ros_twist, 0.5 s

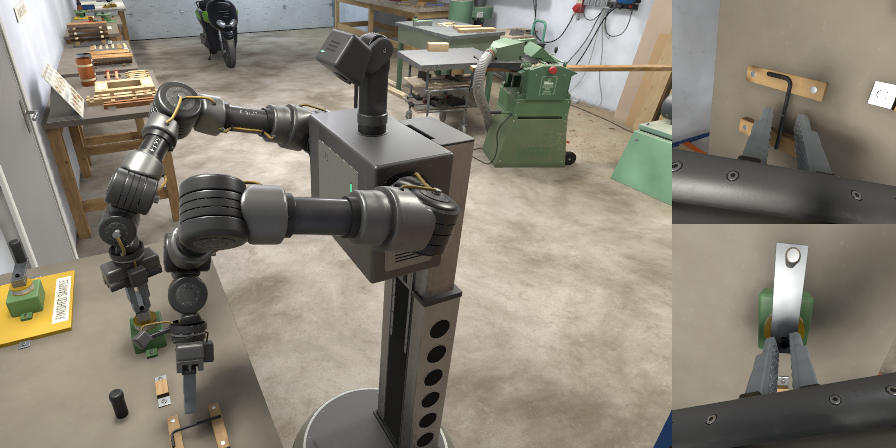R 587 -60 108, 0 0 -100, -95 -31 0, 14. L 530 216 55, 18 49 -85, -2 -87 -50, 24. Base. Camera 524 908 807, -34 -80 -50, -92 40 0

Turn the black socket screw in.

right_twist: {linear: {x: 0.001, y: 0.000, z: -0.001}, angular: {x: 0.00, y: 0.00, z: 2.08}}
right_gripper: {position: 0.014}
left_twist: {linear: {x: 0.000, y: 0.000, z: 0.000}, angular: {x: 0.00, y: 0.00, z: 0.00}}
left_gripper: {position: 0.024}
cmd_vel: {linear: {x: 0.000, y: 0.000}, angular: {z: 0.000}}
